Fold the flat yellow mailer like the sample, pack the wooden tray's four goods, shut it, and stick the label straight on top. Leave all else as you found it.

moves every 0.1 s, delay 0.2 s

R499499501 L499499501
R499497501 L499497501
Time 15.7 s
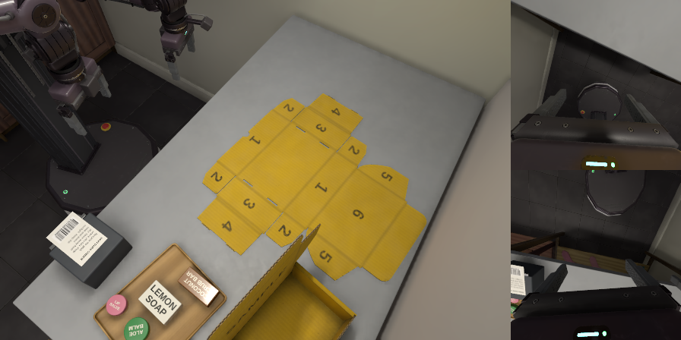C560 R406669381500600500528500596110e358577331 L451688443500600500472500404110e376654491

R499491501e502492501 L499491501e502491499
R499483501e502483501 L499483501e502482499
R499476502e502478501 L499476502e502478498
R499474502e501479501 L499474502e502478497
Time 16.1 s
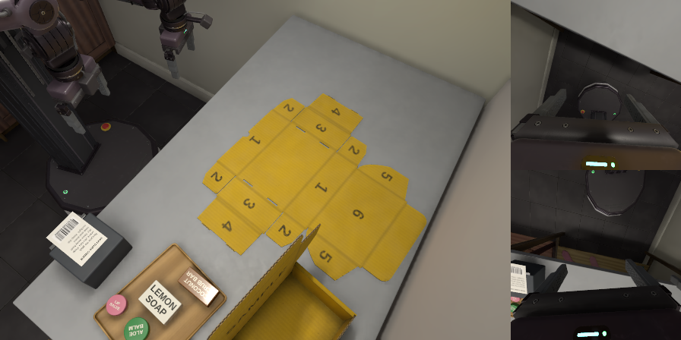C560 R406667381500600500528500596110e358576331 L451686443500600500472500404110e377652491

R499475501e501479501 L499475501e502478498
R499478501e502479501 L499478501e502478498
R499480501e502480501 L499480501e502479498
R500480502e502481501 L500480501e502479497
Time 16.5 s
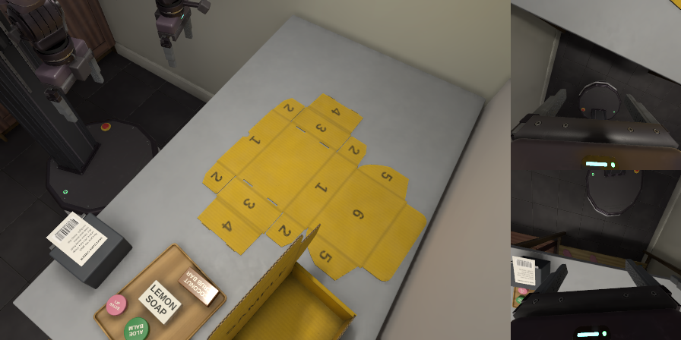C560 R406655381500600500528500596110e358566331 L451674443501600501473501404110e377643491

R500480502e502481501 L500479502e502479498
R499483501e502481501 L499483502e501479499
R498490501e503487501 L499491501e500484499
L499497501
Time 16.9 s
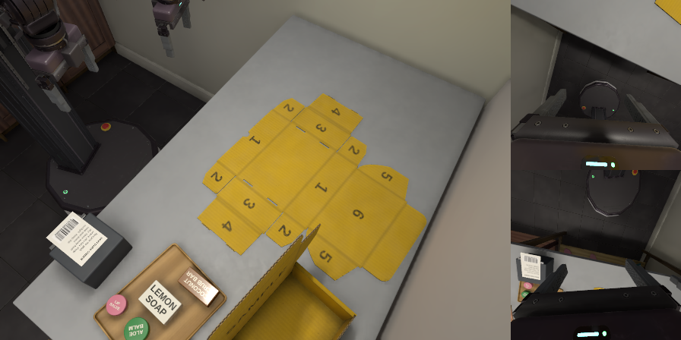C560 R406647381500600500528500596110e358557331 L451666443501600501473501404110e377634491

hold
hold
hold
L499499504499500499460
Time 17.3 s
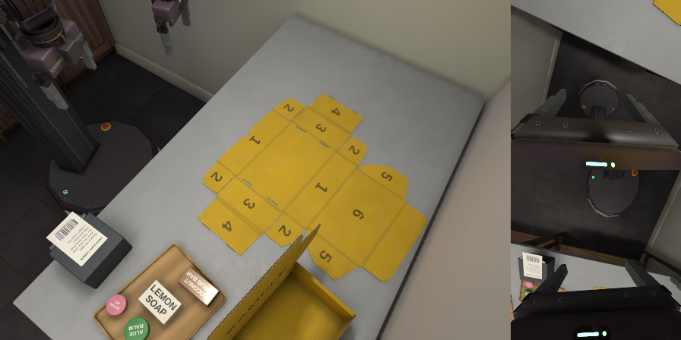C560 R406646381500600500528500596110e358554331 L451665443500600500472500404110e377630491

R499499502 L498503516498500494460
L497507528497500489460
L497508534496500487500
L498507534496500486460
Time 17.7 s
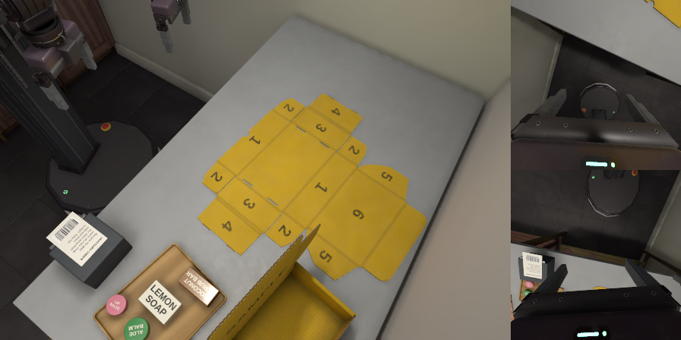C560 R406646381500600500528500596110e358554331 L451666447506600498472500404106e374631494

L498507533496500486460
L498508533496500486460
L498508533496500486460
L497506530496500487460
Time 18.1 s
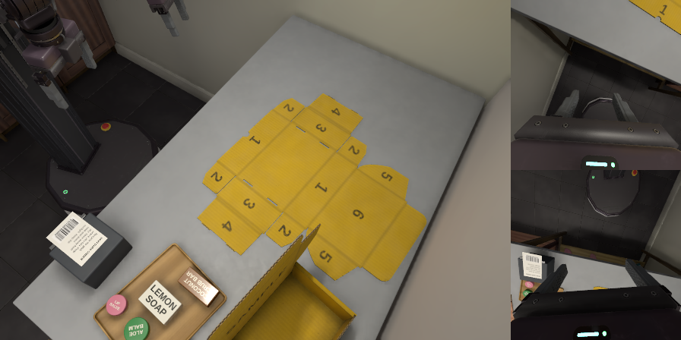C560 R406645382500600500528500596110e358554331 L450669460524597493472500404063e361634510

L498503519497500492466
hold
hold
hold
